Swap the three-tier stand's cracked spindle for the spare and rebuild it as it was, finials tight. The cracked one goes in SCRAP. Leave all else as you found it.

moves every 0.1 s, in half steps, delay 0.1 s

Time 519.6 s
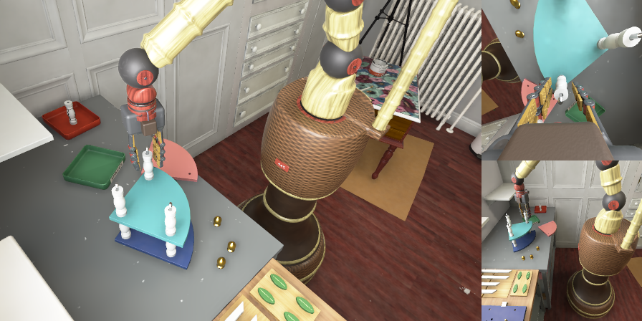C544 R464669408501600501414501449046e538539453

R502474500
R502450500
R504432501
R502418500
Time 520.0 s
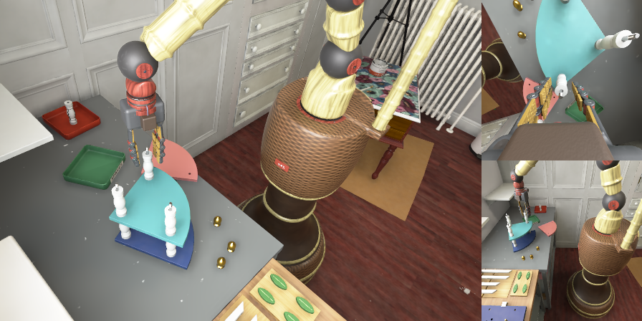C544 R464663408500600501414501449046e539537454

R504418501
R503430505500500502500
R504448511496502507500
R508476525490504516500
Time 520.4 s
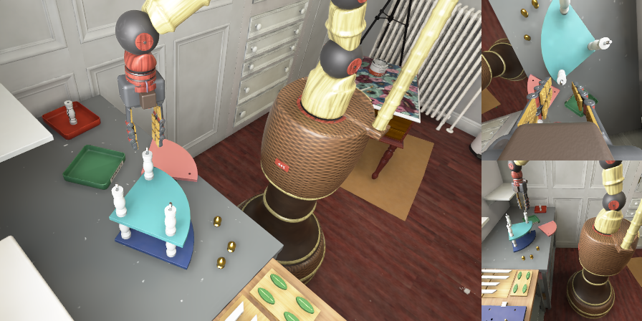C544 R464650408500600500414500449046e545531457

R513496540483506527500
R517514558479506538500
R520524571474508547500
R523530577473510553500
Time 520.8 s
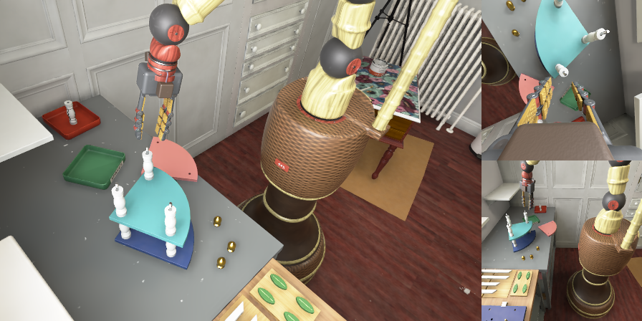C544 R466649417479597488415476453046e556524466

R522532579474512556500
R523530577474512556500
R525528578477512554500e528506527
R525522584477514554500
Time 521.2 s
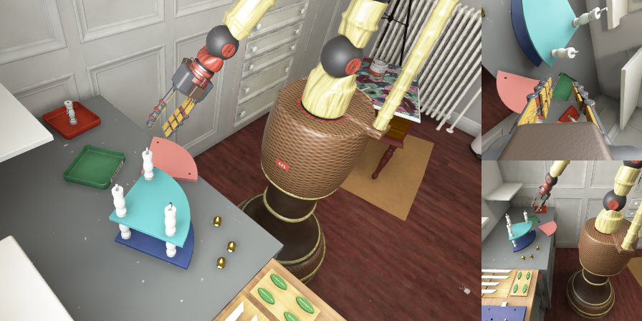C544 R471655432444579475428438468046e571521477

R525518594479514555500
R529516595479508555500
R531508592479496555500
R530504579481484547500
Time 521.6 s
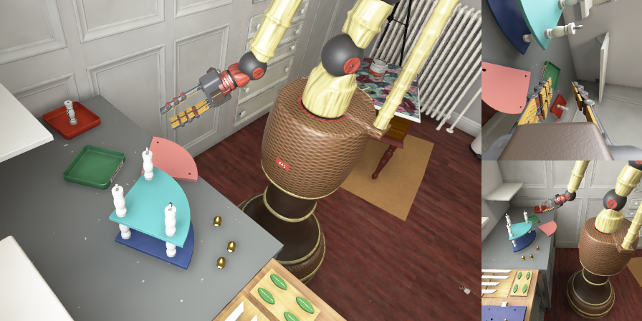C544 R475658447421553470450415482046e572527481

R528504564483474537500
R524506555486468532497
R526518556485464529500
R530530556483464527500
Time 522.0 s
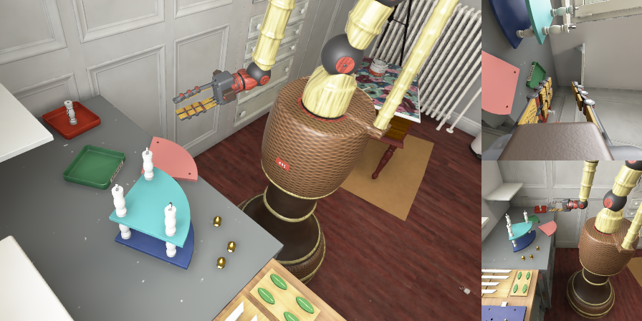C544 R482659461417522449481403489046e561540492

R532550557482470522500
R532572555485478521500
R531594544488488514500
R526604531494494507500
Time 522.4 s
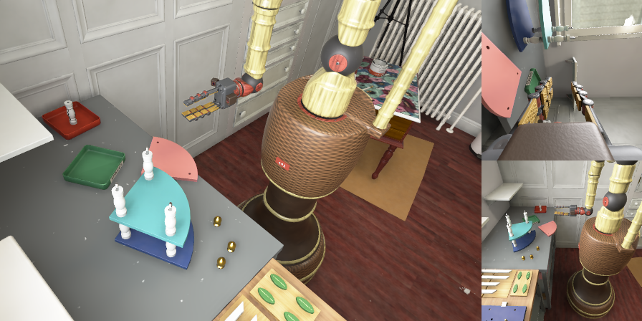C544 R488670472426502432497400499043e548561513

R522608522
R521610517
R519608517
R516606518
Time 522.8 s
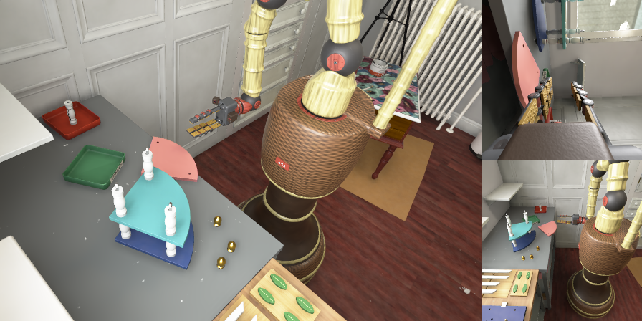C544 R492693477428499431499400502043e542586524

R514596518
R515584514
R510566509e472568532
R503550503
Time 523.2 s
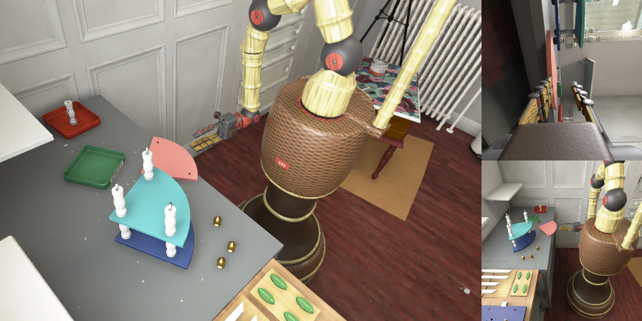C544 R494712480428499431499400502043e541606530

R497532497
R492512492
R494502490
hold
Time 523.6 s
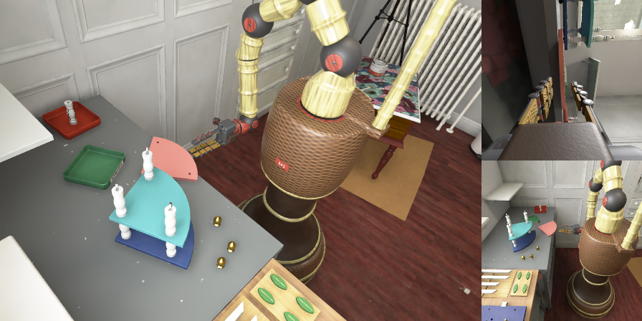C544 R493718479427500431499400501043e536614532

hold
hold
R502496500500500502500
hold
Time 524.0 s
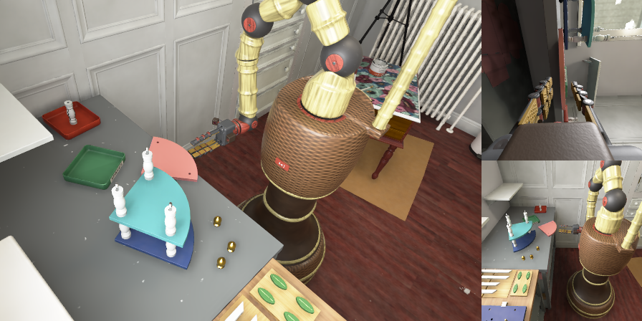C544 R493718479427500431499400501043e536613531

hold
R497496495
R491494487
R481494477
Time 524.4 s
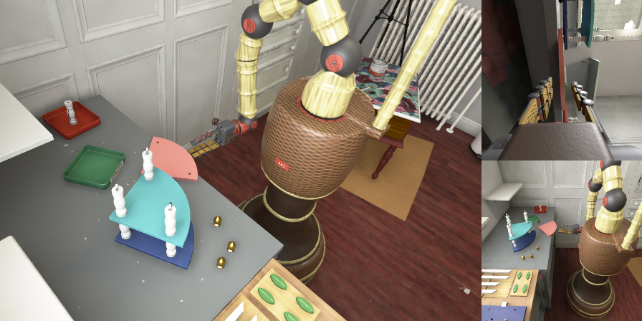C544 R492718478427500431499400501043e535614531

R472494471498500500500
R470496470
R473496475
R482496481
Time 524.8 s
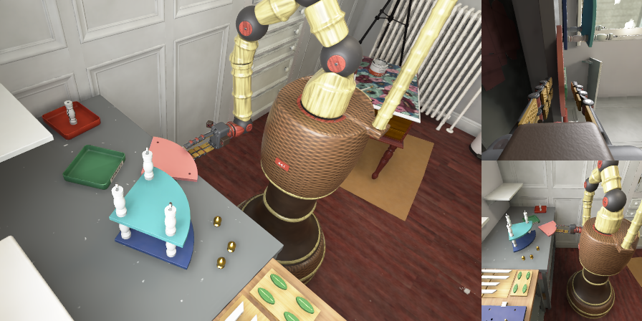C544 R486718472427500431499400502043e531614524

R490494489
R497496495
hold
hold
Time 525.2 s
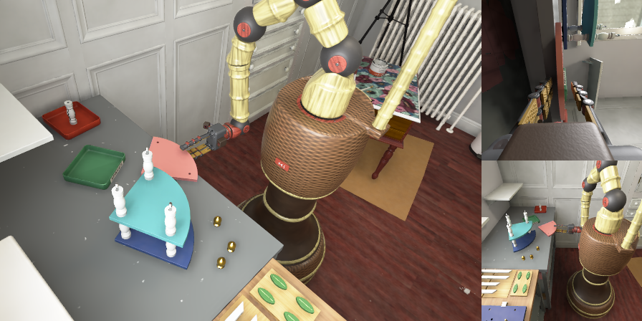C544 R484717470427500431499400502043e529613521

hold
R502496499500500502460
R502496499500500502460
R502498500500500500460
hold
R504496501
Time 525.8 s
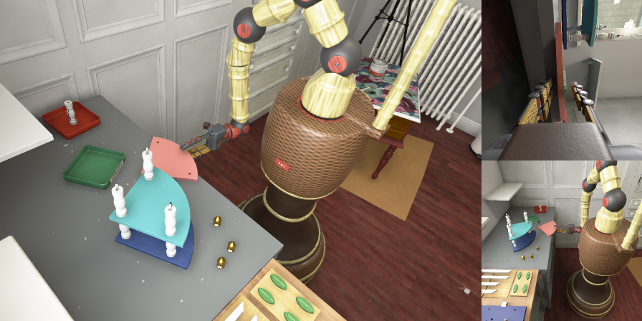C544 R484717470427499431499400502043e529614521

R504496499500500500461
hold
hold
hold
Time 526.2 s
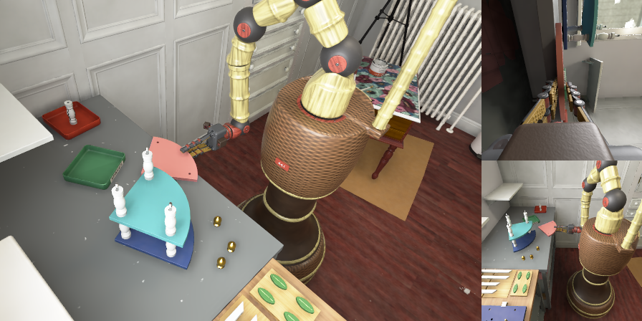C544 R484717470427499431499400502015e529613521

hold
hold
hold
hold
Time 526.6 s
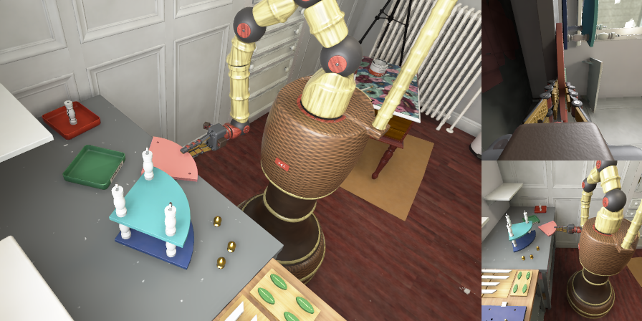C544 R484718470427499431499400502012e529614521

hold
R502486500
R502472500
R500448498
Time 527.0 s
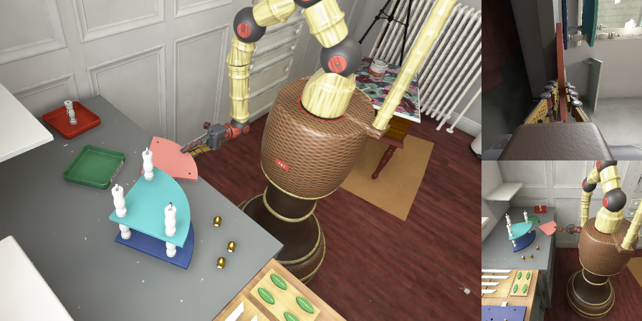C544 R484717470427500431499400502012e529613521

R502428492500500502500
R503406478500502502500
R504394466500504502500
R504388458497504503500
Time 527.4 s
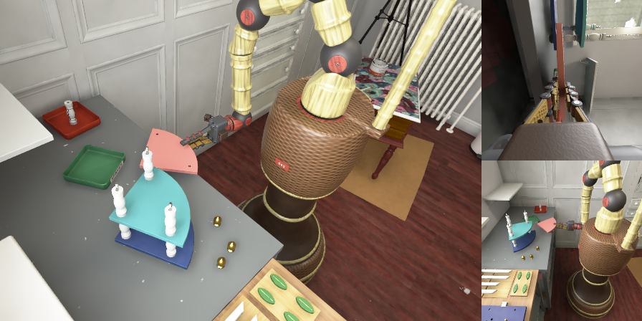C544 R484705469427501432498400501012e530600518

R505386454497504503500
R505388454
R504388456497504503500
R504388456497504503500
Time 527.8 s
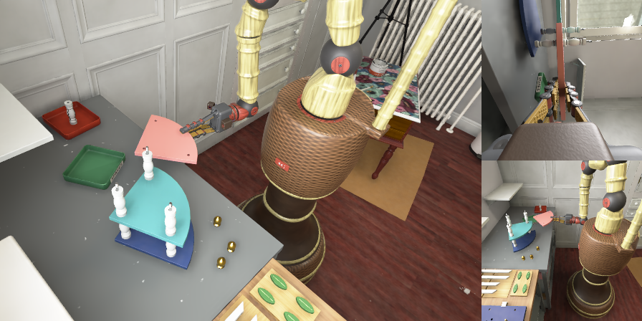C544 R485683460424501435498400500012e534578506

R505388454
R504388450500502502500
R503390445498504501500
R505398435498506501500
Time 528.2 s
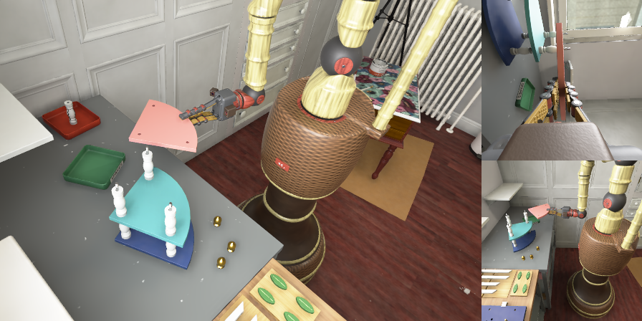C544 R485661451422501437498400500012e544556494

R506410425497508503500
R506436415499508504500
R506462407500508502500e529476421
R506484399498508500500e517494413
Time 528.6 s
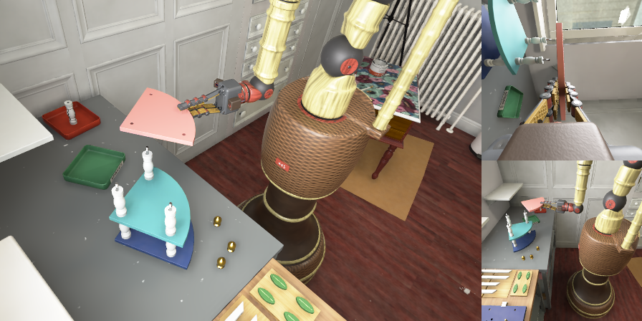C544 R486644436418500442499400501012e558541480

R505496392498510500500e516506409
R508508389500510500500e520516408
R510508389500510500500
R511508396500510500500
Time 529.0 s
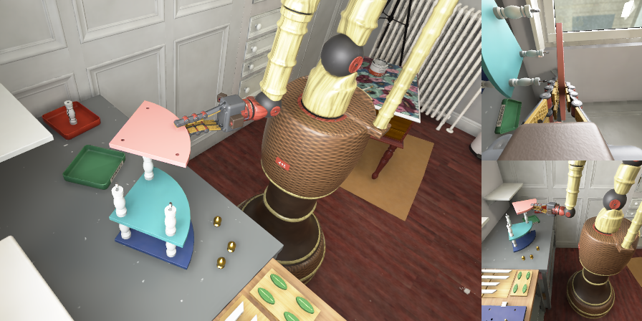C544 R486644415414500449499400501012e562541463

R508508407500508500500
R507516430500506500500
R503522451500504500500
R502524476
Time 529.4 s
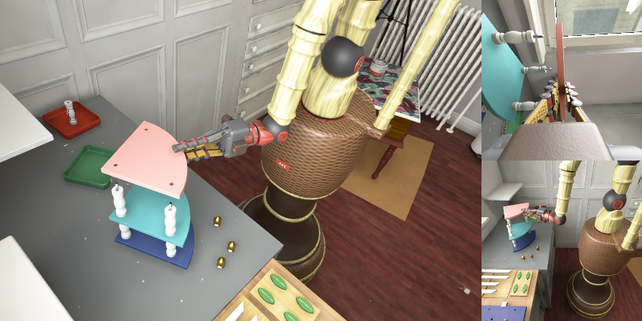C544 R488646396411501454499400500012e566545448

R499518494
R501508502
R501500504
hold
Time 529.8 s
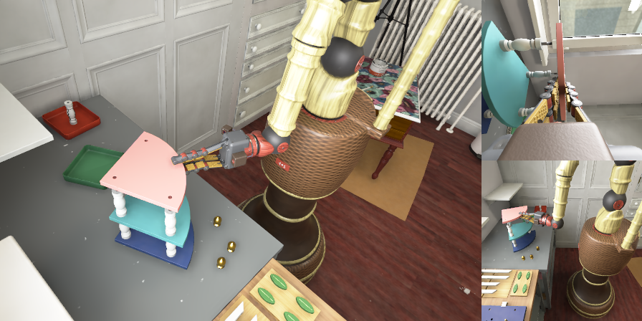C544 R488651392411501455499400500012e565549444

hold
hold
hold
R499496504498500501500
hold
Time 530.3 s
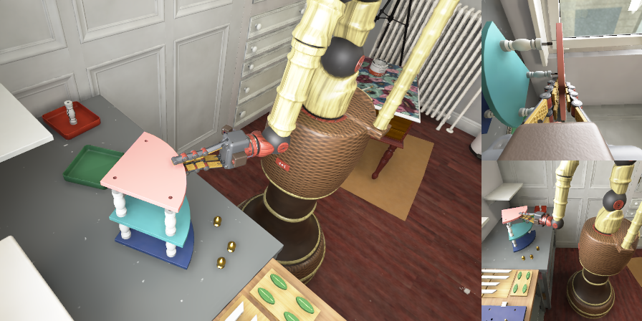C544 R488651392411501455499400500012e565549444

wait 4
R499496504
hold
hold
hold
R499502504500500502500
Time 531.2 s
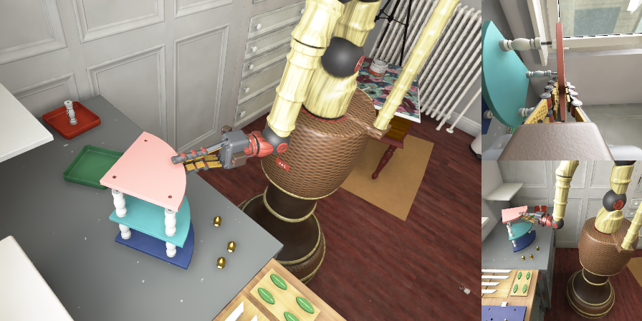C544 R488651392411500455499400500012e565549444

R501508506
R501512506501500504500
R499510506
R499510504
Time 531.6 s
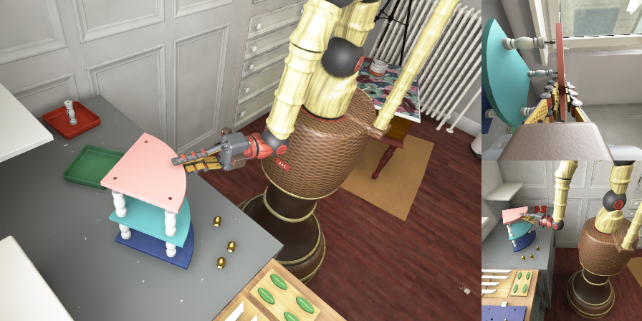C544 R488653393411499455501400500012e564551443

R499508504
R501508502
R500506502
hold
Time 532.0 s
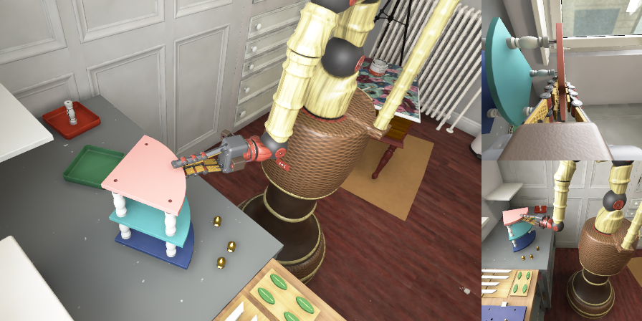C544 R488656393411499455501400500012e562554441

R499498504498500500500
hold
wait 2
R500500502
R500506502
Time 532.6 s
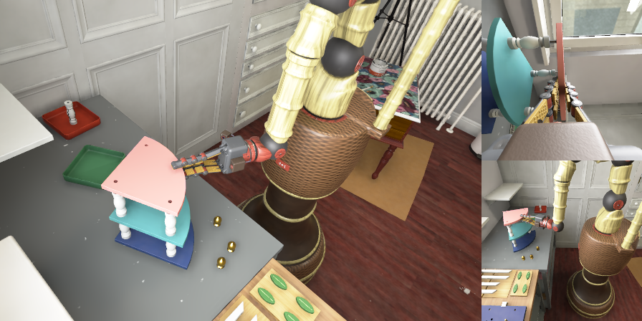C544 R488656393411499455501400500012e562554441

R500514502
R500518502
R500514502
R499508504
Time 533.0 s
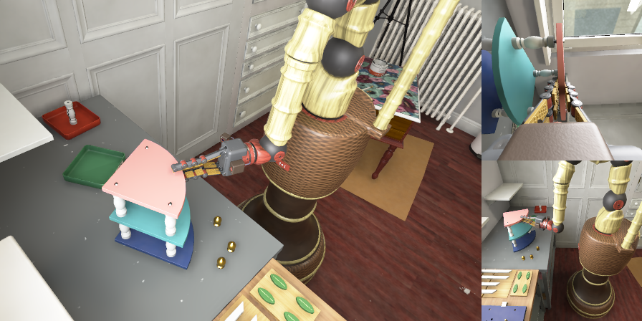C544 R488659393411499455501400500012e561557440

R499502504
hold
hold
R500498502500500500532
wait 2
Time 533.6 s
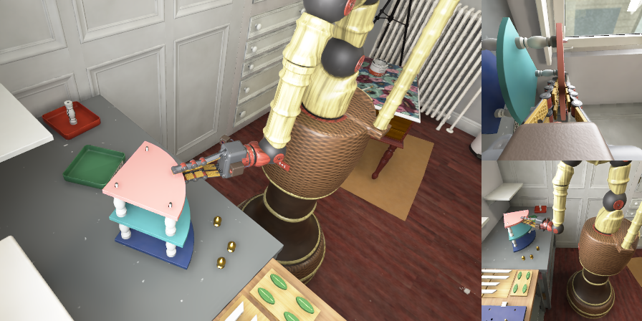C544 R488660393411499455501400500012e561558439

hold
hold
hold
hold
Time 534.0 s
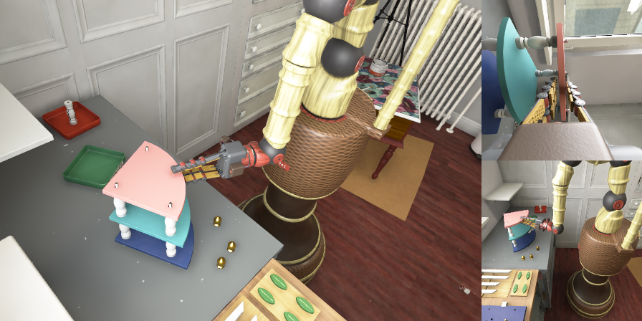C544 R487661393411499455501400500025e561558439

hold
hold
hold
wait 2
R508498508
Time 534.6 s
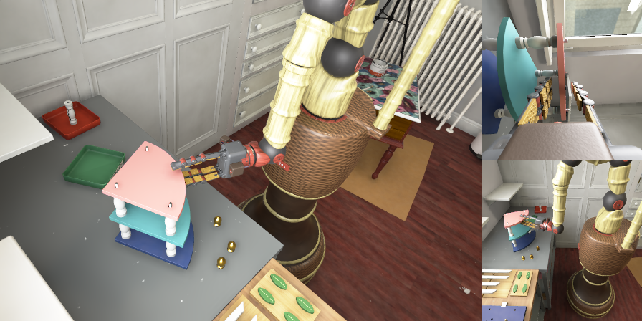C544 R487661393411499455501400500044e561558439

R520498513500500500497
R538498521
R551496527
R556500526498500493500
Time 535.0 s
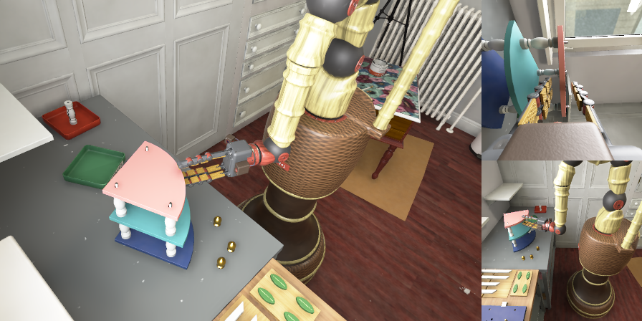C544 R493661395411499455501400500044e562558439

R550508516495500485500
R535516498490496473500
R523524483487490460500
R518530469488480448500
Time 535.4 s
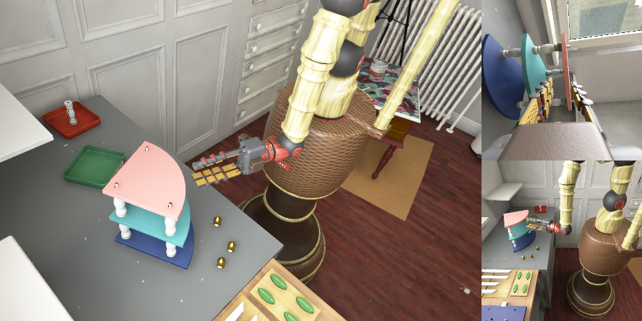C544 R502663397412509453488401504041e568554439

R519534463490472440500
R521536462494472433500
R522538460498476430500
R524538460503492427500
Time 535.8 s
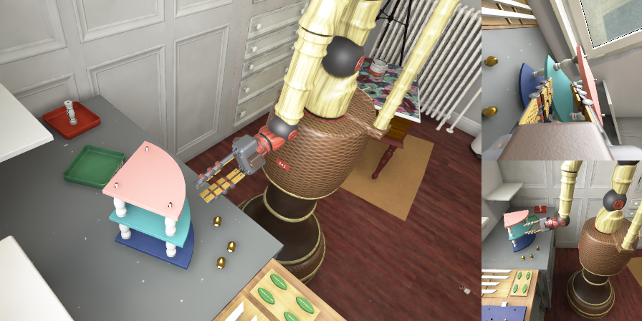C544 R506671389431539439447415505041e568543448

R524540459510508424500
R525538455516522426500
R527538455519530428500
R529540458522536433500
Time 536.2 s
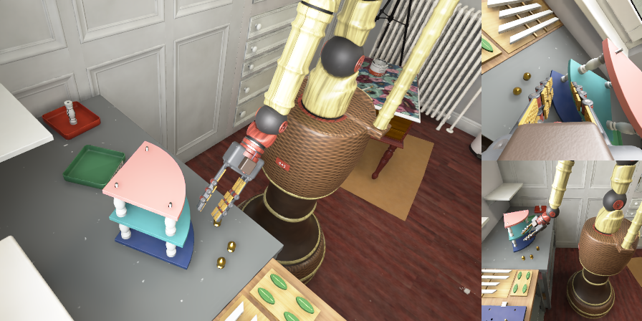C544 R510680380455572447413451507041e567534450

R528540459525538438500
R522532466521530454500
R515524479518522469500e475514449
R512518486515518479500
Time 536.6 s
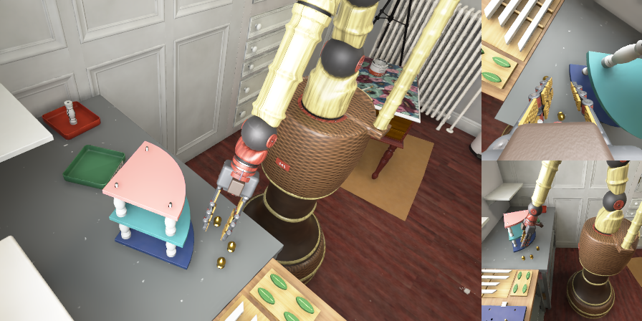C544 R515688372476591467404483524041e564534440

R512512486512518482500
R514514485513518480500
R515524481518524478500
R515534473525532473500
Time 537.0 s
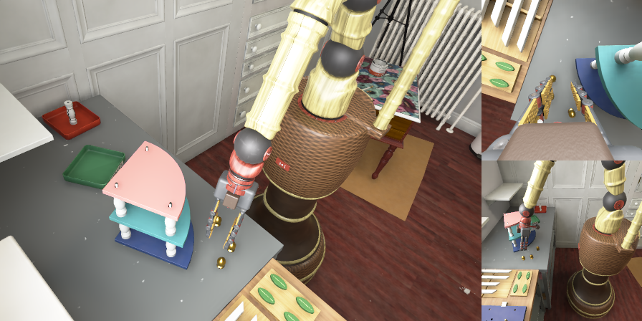C544 R517692369485597480406493534041e561537434

R517540473527532474500
R514536477524526479500
R511526488515516487500
R507518498
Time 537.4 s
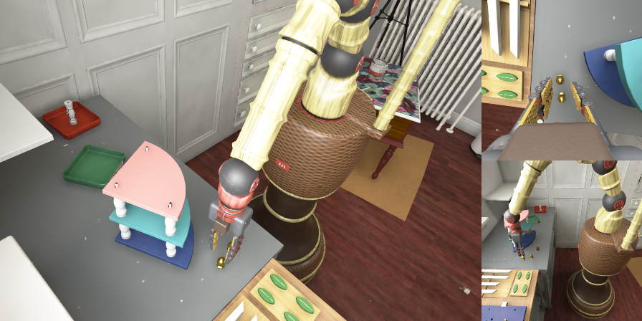C544 R520700363499600499415500552041e557547422

R501508502
R499502504
hold
hold
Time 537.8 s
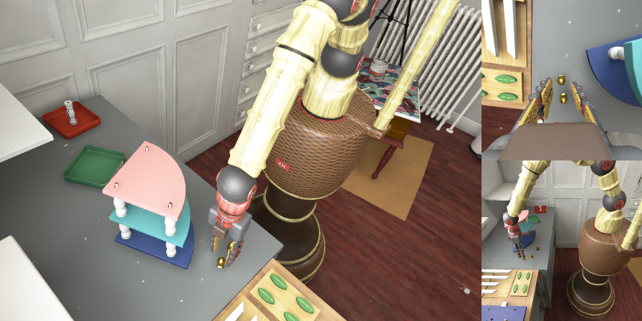C544 R520702363500600500415500553041e556550420

hold
hold
R501504502
R501512502
R501528502
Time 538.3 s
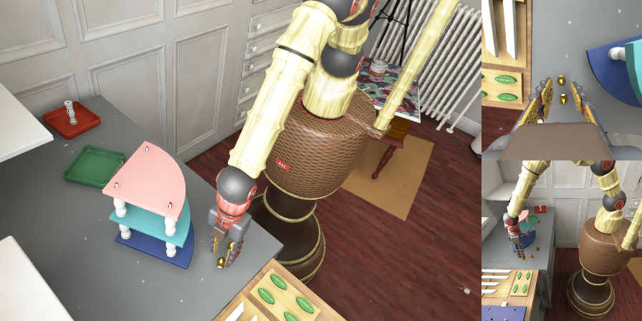C544 R520703363500600500415500553041e555550419

R500538500
R501542502
R501534502
R501522504
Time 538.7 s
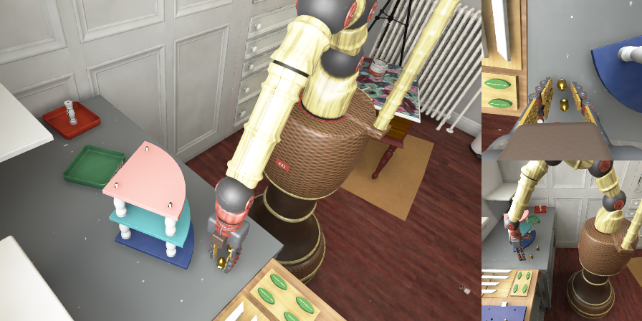C544 R521711363500600500415500553041e554555416

R500512502
R500504502
hold
hold
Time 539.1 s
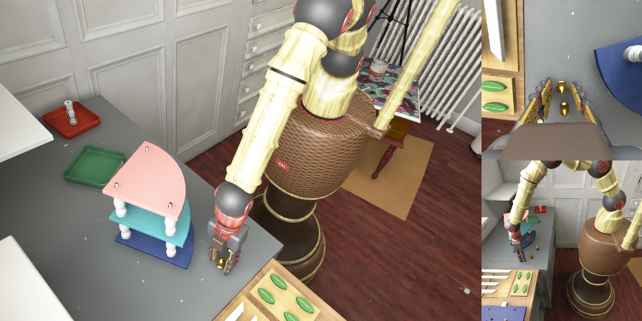C544 R521714363500600500415500553041e553558415

R501496504500500500460
hold
hold
hold
hold
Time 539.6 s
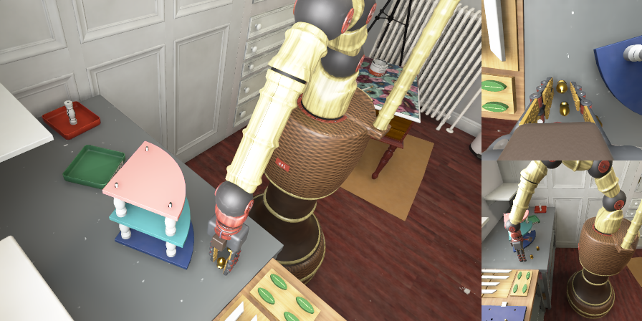C544 R521714363500600500415500553038e553558415

hold
hold
hold
hold
